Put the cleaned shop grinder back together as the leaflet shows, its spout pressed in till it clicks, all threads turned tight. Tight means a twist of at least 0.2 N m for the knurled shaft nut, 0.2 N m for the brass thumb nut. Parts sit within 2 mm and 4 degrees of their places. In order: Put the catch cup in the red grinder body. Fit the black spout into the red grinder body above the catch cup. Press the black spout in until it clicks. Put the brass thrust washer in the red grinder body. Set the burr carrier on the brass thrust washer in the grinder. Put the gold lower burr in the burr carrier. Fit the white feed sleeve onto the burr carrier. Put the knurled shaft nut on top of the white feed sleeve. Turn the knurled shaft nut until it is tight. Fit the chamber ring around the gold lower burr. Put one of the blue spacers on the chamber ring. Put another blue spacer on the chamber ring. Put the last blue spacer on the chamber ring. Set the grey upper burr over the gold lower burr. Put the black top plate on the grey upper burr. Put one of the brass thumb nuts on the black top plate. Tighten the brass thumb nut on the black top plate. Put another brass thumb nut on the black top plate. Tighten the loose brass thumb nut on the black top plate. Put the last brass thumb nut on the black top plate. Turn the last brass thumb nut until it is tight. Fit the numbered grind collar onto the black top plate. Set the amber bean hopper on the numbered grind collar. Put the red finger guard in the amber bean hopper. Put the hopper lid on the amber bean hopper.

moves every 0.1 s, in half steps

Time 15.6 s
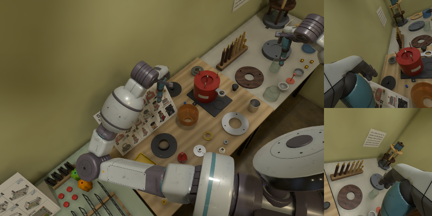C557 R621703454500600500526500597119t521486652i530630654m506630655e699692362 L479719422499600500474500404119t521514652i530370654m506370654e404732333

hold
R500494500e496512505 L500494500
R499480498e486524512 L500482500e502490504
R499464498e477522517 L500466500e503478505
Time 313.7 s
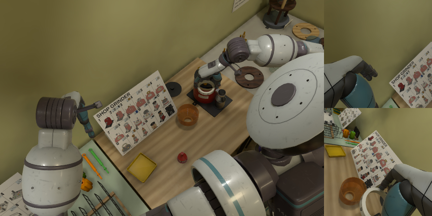C557 R534736437499600499401500512054t522508653i522609655m509556579e671704439 L411674357500600500545500411119t521514652i530370654m506370654e411687242

R524494603502536499500
R520502601502534499500
R516510598502530499500
R512514582502522499500
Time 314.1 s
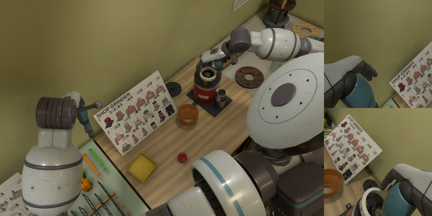C557 R539737459500600499406500535054t522508653i522609655m509556579e675703437 L411674357499600500545500411119t521514652i530370654m506370654e411687242

R507514560502512499500e504496500
R503510535
R500504513503502501500
hold
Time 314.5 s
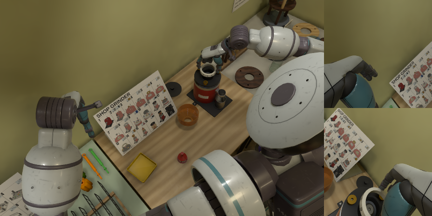C557 R540739466500600500408500539054t522508653i522609655m509556579e675702437 L411674357499600499545500411119t521514652i530370654m506370654e411687242

hold
Rt502518500i500481500
R499504498
R501512497502500499500
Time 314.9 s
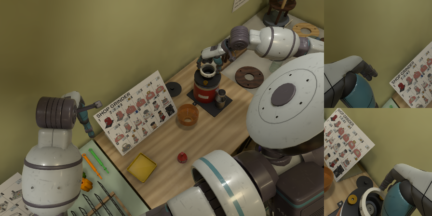C557 R540739466500600500408500539054t523507653i521609655m509556579e676702437 L411674357499600499545500411119t521514652i530370654m506370654e411687242

R501516497503500501500
R501514497
R500514500
R500514500
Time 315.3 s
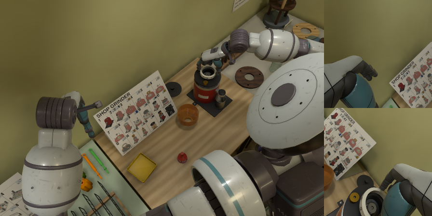C557 R540743465499600501408499539054t523507654i520609655m509556579e676704436 L411674357500600500545500411119t521514652i530370654m506370654e411687242

R500516500t499519499
R500520500
R500522500
R500520500
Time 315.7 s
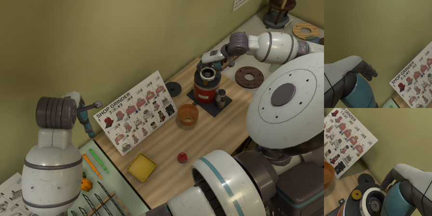C557 R540747465499600501408499539054t522508653i520609655m509556579e676705436 L411674357500600499545500411119t521514652i530370654m506370654e411687242

R500514500
hold
hold
hold
Rt499514500i502486500
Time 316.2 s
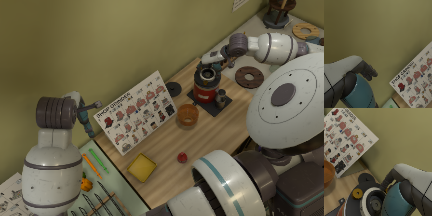C557 R540748465499600501408499539054t522508653i520609655m509556579e677706436 L411674357500600499545500411119t521514652i530370654m506370654e411687242

Rt500505500i501495500
Rt500499500i500501500
hold
Rt500499500
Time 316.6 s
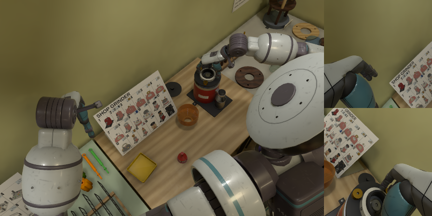C557 R540748465499600501408499539058t522505653i520611655m509556579e677706436 L411674357500600499545500411119t521514652i530370654m506370654e411687242

Ri499500500
Rt500497500i500502500
Rt500496500i500504500
hold
Rt500497500i501501500m500499506
R500498500m500500507
R500484500i501500500m500500507
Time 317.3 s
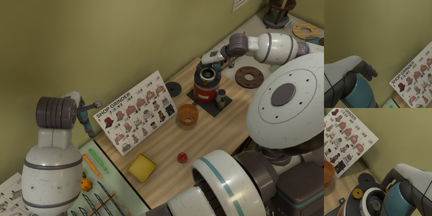C557 R540748465499600501408499539063t522501653i521614655m509555583e677706436 L411674357500600499545500411119t521514652i530370654m506370654e411687242

R500466500m500500507
R500460500m500500506
R500464500m500499505
R500478500
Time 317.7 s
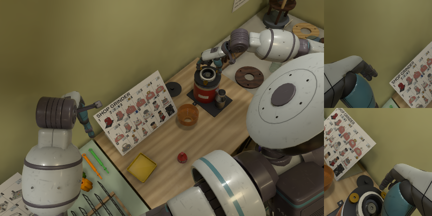C557 R540741465499600501408499539064t522500653i521615655m509555591e676704436 L411674357499600499545500411119t521514652i530370654m506370654e411687242

R500492500m500500502
hold
hold
Rt500499500i500503499m499500501
Rt500488499i502515495m499506514
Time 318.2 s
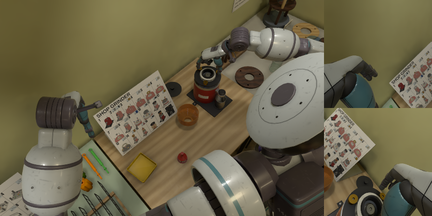C557 R540740465499600501408499539064t522500653i521615655m509555593e676703437 L411674357500600499545500411119t521514652i530370654m506370654e411687242

Rt500472492i504527489m497534540
Rt501463482i507535482m497572542
Rt501469481i507530481m498592523
Rt499482484m500571499
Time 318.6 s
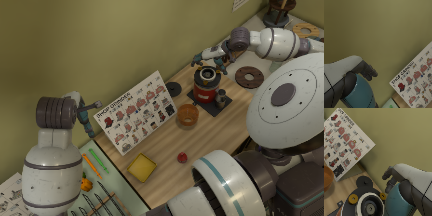C557 R540740465499600501408499539119t523463639i528652637m505622641e676703437 L411674357500600499545500411119t521514652i530370654m506370654e411687242

Rt499494492i502508493m501536492
Rt499498496m501514494
hold
R496504493t500503502i500497504m500498503
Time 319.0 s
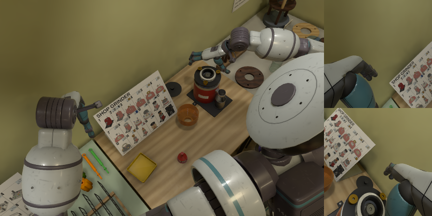C557 R540740465499600501408499539119t522456630i530660630m506660632e676703437 L411674357500600499545500411119t521514652i530370654m506370654e411687242

R487510480500502500500t500507506i500493507m500493507
R475520461499506498500t500510510i500490510m500489510e481510508
R462528441499510498500t500511510i500489510m500489510e470518512
R455534429500512500500t500511508i500489509m500489509e464528513
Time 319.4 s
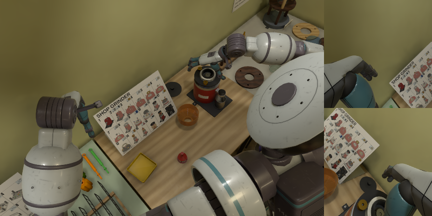C557 R535744457500600501410500543119t521466640i530650641m506650642e672706438 L411674357499600499545500411119t521514652i530370654m506370654e411687242

R451538422500512500500t500509505i500488508m500489508
R451538422500512500500t500506503i500492505m500494504
R450538420500512500500t500504502i500494503m500495503
R450540420500510500500
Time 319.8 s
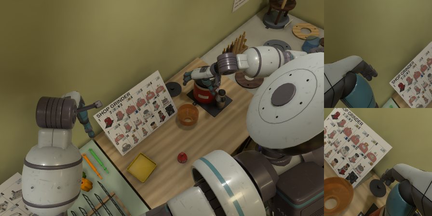C557 R524752440500600500414500551119t521475645i530638648m506640649e660715441 L411674357499600499545500411119t521514652i530370654m506370654e411687242

R450538420500510500500t500503502i500499501e427546508
R451538422500512500500t500499500i500497502m500498501e424546507
R454536427500512500500t500495497i500500501m499500500e423548501
R462532438499508498500t500501500e433542498
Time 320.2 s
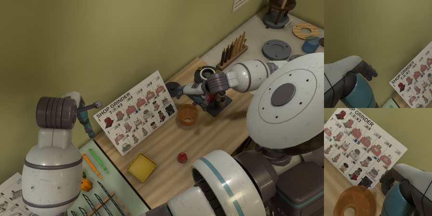C557 R513761424500600500419500559119t522476646i530636650m506637650e643726442 L411674357499600499545500411119t521514652i530370654m506370654e411687242

R474520455500506500500t500503502i500501499m500501500e451530497
R483512473500504500500t502504502e471518497
Rt500502501
R499502498
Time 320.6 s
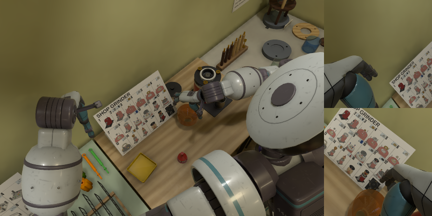C557 R508763417500600500421500561119t523479648i530637649m506638650e636730442 L411674357499600500545500411119t521514652i530370654m506370654e411687242

hold
hold
R500518500
R500538500
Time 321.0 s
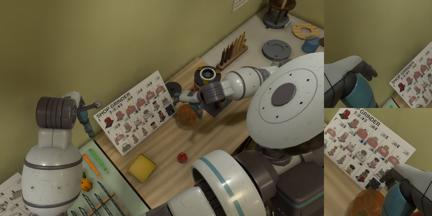C557 R509765417501600500421500561119t522479648i530637649m506638650e636731441 L411674357500600499545500411119t521514652i530370654m506370654e411687242

R502550499
R503552501
R500546500
R500532500e508510494
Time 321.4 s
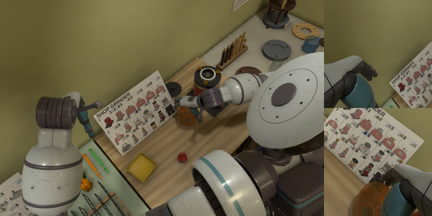C557 R509775417501600500421501561119t522479648i530637649m506638650e639736438 L411674357500600499545500411119t521514652i530370654m506370654e411687242

R500516500e506502499
Re503500501
hold
Rt500501501i500499501m500497501
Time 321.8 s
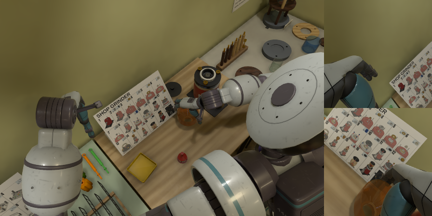C557 R509778417501600500421500561119t522479648i530637649m506638650e639737438 L411674357500600499545500411119t521514652i530370654m506370654e411687242

Rt500504503i500496503m500494503
Rt500505503i500495503
Rt500506503i500493504m500495503
Rt500507503i500498501m500495502
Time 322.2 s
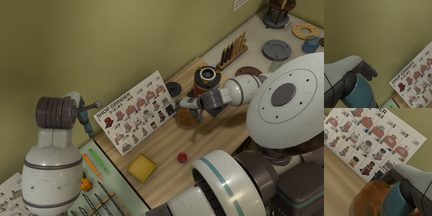C557 R509778417500600500421500561119t521482651i530633652m506631654e639737438 L411674357499600499545500411119t521514652i530370654m506370654e411687242

Rt500502500m500495501
Rm500495500
Rm500495500
Rt500499500m500495500
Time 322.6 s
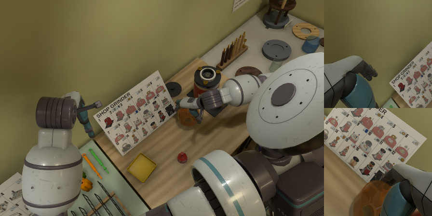C557 R509778417500600500421500561119t521485651i530633652m506626654e639737438 L411674357500600499545500411119t521514652i530370654m506370654e411687242

Rm500495500
Rt500503501i500496501m500499500
Rt500513503i500491503m500497500
Rt500522505i500487504m500495501
Rt500522504i500487504m500492501
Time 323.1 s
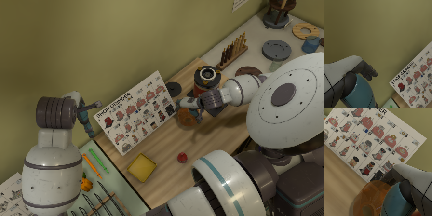C557 R509778417500600500421500561119t521487651i530630653m506624655e639737438 L411674357499600499545500411119t521514652i530370654m506370654e411687242

R500498500t500522505i499481505m500486500
R500484500t501525506
R501464502
R506442508i499484504m501490500
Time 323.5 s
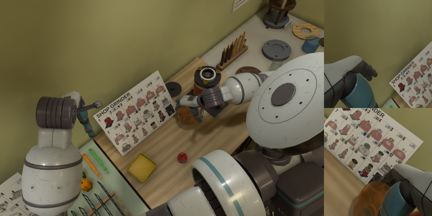C557 R509773418500600500421500561119t521482650i530629654m505622655e639735439 L411674358500600499545500411119t521514652i530370654m506370654e411687242

R513428516e506460520
R514414526e512448526
R514406535e512442526
R514404543e512442523
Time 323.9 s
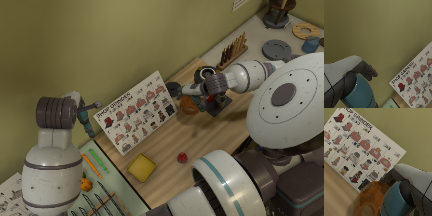C557 R513754424500600500421500561119t522483651i530629654m506623655e641725443 L411674357500600500545500411119t521514652i530370654m506370654e411687242

R512406548e514442522
R514408551e517444518
R516410555e517446516
R520410558e523448513
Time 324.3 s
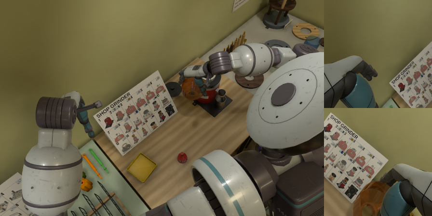C557 R516734435500600500421500561119t522483651i530629654m506623655e644713447 L411674357500600499545500411119t521514652i530370654m506370654e411687242

R525414559e527450508
R533418562e534450504
R540426562e543456500
R553442565e556466490
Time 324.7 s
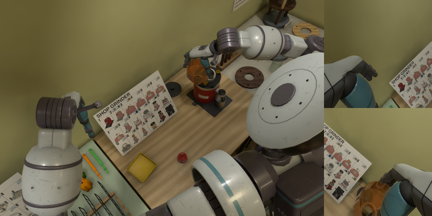C557 R524716448500600500421500561119t522483651i530629654m506623655e651702448 L411674357500600500545500411119t521514652i530370654m506370654e411687242

R562460569e567474482
R564496568e571490476
R558524562e567502473
R541534546
